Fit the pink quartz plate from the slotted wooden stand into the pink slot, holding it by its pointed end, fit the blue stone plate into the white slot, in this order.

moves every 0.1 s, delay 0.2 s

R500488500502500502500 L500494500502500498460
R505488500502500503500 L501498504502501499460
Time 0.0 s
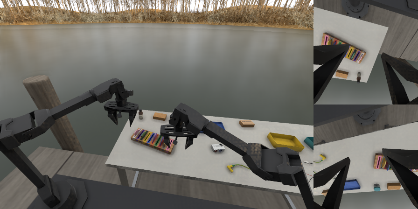C534 R523625347502600498401502515066 L460610371499600499401499517066

R513486500502499503500 L501505511502502499463
R527485499 L502516522504504499500
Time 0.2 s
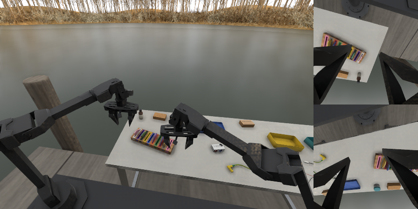C534 R523625347502600498401502515066 L460610371499600499401499517042

R542482497 L503527535506505498500
R555483495 L504534546508506497500
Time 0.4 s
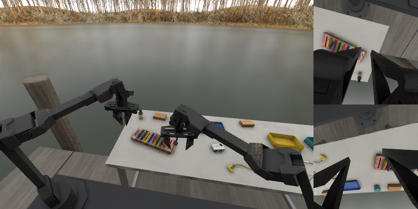C534 R525626347503600498401503515066 L460611372499600500402499518020

R563487492 L504537554510507497500
R567489490503500503500 L506539558510508497500
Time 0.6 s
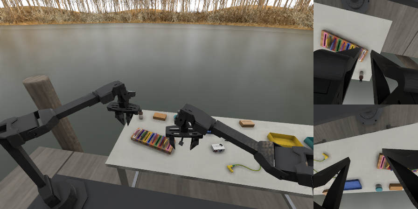C534 R531625346502600498401502514066 L461616377500600503402499521020

R567490489 L507541560511508497500
R561490490 L508542559511508496500
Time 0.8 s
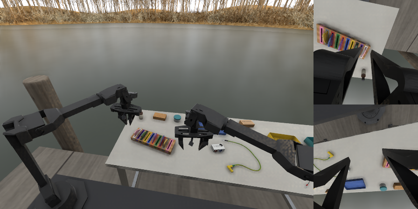C534 R541625345502600498401502514066 L462622385502600507403500526020

R552491491 L507543557511508496500
R538492494 L506544551511508496500
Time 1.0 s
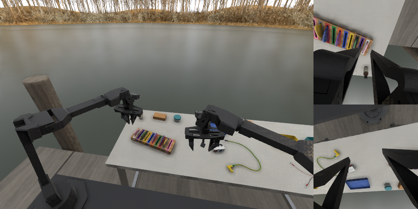C534 R551625343501600499401501514066 L464630395503599512405499530020

R524492496 L505544544510508496500
R513491498 L504539533508506497500
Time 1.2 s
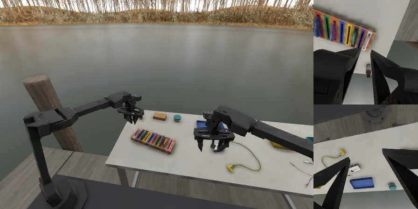C534 R559625342501600499401501514066 L465637403506598517406500535020

R507491499 L504531522506504498500
L503519513
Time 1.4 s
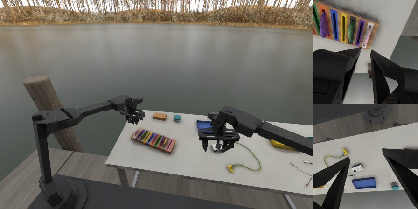C534 R562625341501600499401501514066 L466645410509597522408500539020

L502509507
L501502505
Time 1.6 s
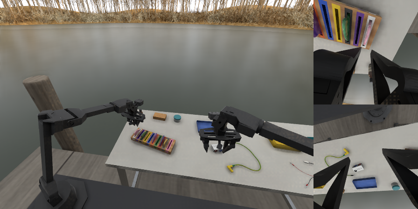C534 R563625341501600499401501514066 L467650413510597524409499540020

hold
hold
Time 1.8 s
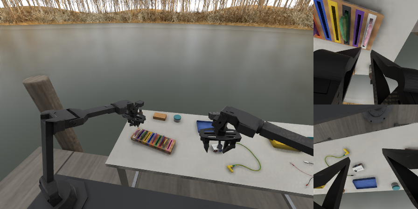C534 R563625341501600499401501514066 L467652413510596524409499541020

hold
hold
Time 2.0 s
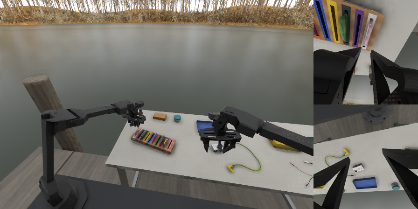C534 R563625341501600499401501514066 L467653414510596524409499541020

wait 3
L505500506502500498500
L509507509503500498500
L509516514
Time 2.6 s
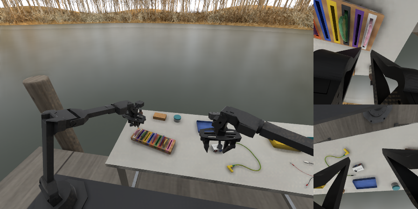C534 R563625341501600499401501514066 L467653414510597524409499541020

L507521516
L506517515502499498500
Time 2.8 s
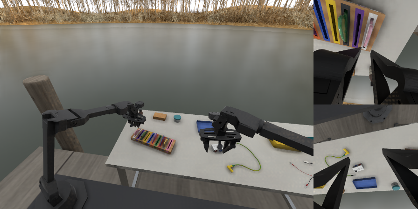C534 R563625341501600499401501514066 L468655414510596524409499541020

L504510512
hold
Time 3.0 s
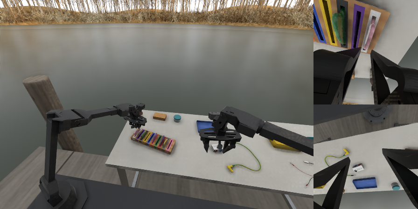C534 R563625341501600499401501514066 L469660415510596524409499541020

hold
L502492507
